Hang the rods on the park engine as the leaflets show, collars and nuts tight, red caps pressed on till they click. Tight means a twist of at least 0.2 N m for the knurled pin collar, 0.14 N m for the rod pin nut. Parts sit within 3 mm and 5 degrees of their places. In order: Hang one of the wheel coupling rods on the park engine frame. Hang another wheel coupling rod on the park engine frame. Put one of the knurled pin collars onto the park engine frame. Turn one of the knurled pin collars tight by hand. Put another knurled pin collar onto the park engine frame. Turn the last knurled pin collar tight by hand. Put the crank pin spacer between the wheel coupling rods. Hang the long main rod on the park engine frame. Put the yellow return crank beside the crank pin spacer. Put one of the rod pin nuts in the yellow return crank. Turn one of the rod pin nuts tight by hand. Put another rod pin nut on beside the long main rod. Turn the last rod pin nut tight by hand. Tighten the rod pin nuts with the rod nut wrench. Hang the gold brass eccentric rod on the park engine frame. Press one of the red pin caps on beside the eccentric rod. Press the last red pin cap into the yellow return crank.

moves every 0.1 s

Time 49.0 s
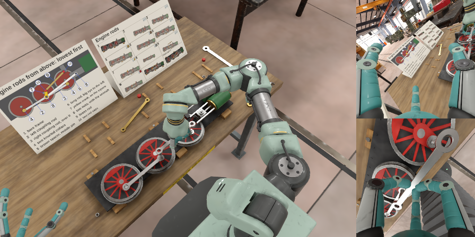C557 R498739379499600500570501429007t500481632i505505632m494504633e563679408 L403688303506507600600501493142t500582647i571459647m429459647e433743229

R502497498508497512500
R502498498506498509500
Rt500514491i485490486m516491485
hold
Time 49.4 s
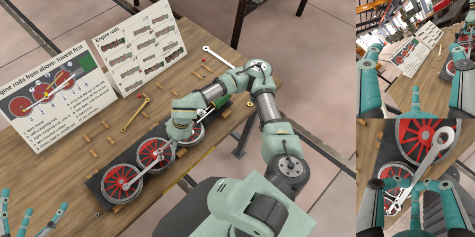C557 R498739379488599507571514431005t500480634i505503632m495503632e566680408 L404688303507507600600501493142t500582647i571459647m429459647e433743229

hold
hold
R501498500
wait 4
R501499499507501505500
